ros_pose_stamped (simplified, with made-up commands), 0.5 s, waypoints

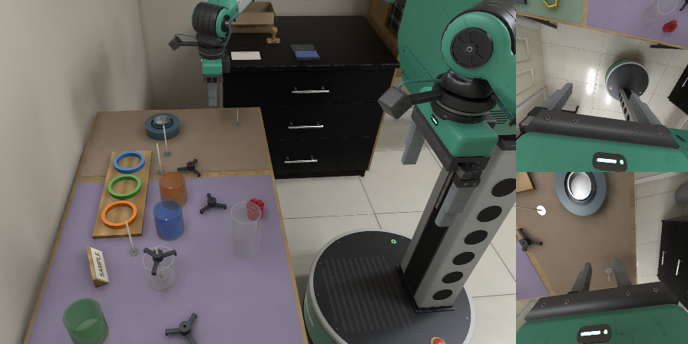R 598 -203 947, 2 0 -100, 0 -100 0, 40. L 315 397 1167, 0 0 -100, 0 -100 0, 110. Camera 601 789 1549, -10 -74 -66, -99 10 4
right_pose: {position: {x: 0.5979, y: -0.2028, z: 0.9474}, orientation: {x: -1.000, y: 0.000, z: -0.009, w: 0.002}}
right_gripper: {position: 0.0403}
left_pose: {position: {x: 0.3148, y: 0.3975, z: 1.1666}, orientation: {x: 1.000, y: 0.000, z: -0.001, w: 0.001}}
left_gripper: {position: 0.1100}

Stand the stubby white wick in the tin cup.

right_pose: {position: {x: 0.5282, y: -0.2110, z: 0.9353}, orientation: {x: -1.000, y: 0.000, z: 0.001, w: 0.001}}
right_gripper: {position: 0.0333}
left_pose: {position: {x: 0.3150, y: 0.3977, z: 1.1665}, orientation: {x: 1.000, y: 0.000, z: -0.001, w: -0.001}}
